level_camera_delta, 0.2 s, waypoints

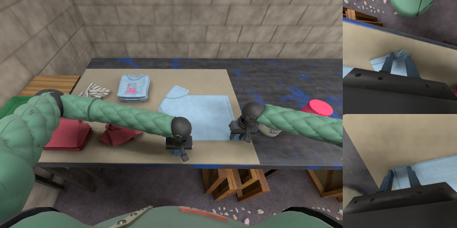R 331 681 379, 0 100 0, -100 0 1, 37. L 31 680 302, 0 100 0, -100 0 1, 32. Base. Head 0 52. Camera 1519, 0 79 62, 100 0 0

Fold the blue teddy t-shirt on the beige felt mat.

R499503500500500500492 L500502500500500500493 B500500500
